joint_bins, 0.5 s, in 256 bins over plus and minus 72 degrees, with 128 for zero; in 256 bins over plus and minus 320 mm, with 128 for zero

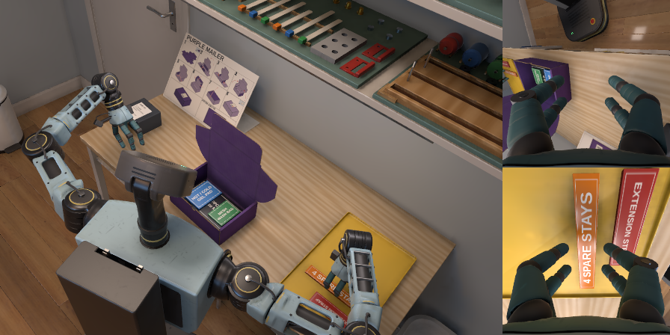R joints 100 100 -107 119 -95 85 36, 347 -438 832, -1 0 -100, -96 30 1, 48, tips 19 -32 131, 19 32 131, -19 32 131, -19 -31 131. L joints 80 69 -68 75 -66 107 83, 459 378 947, -17 -48 -86, 29 81 -51, 61, tips 19 39 131, 19 -38 131, -19 -38 131, -19 38 131. Torso joints 607. Base. Camera -404 -378 2031, 65 23 -73, 41 -91 8

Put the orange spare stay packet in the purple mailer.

124 126 126 126 126 122 128 109 128 128 128 128 128 128 128 128 128 128 128 128 128 128 128 128 128 128 128 139 128 128 128 128 128 128 128 128 128 128 128 128 128 128 128 128
